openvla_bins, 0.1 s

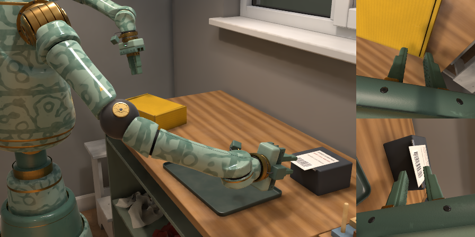R 289 119 1135, 75 2 66, 23 -94 -24, 27. L -164 -186 1725, 19 97 15, -64 0 77, 28. Base. Camera 605, -3 -94 -35

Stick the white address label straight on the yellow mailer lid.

133 128 128 128 129 126 61 128 128 128 128 128 128 65 128 128 128
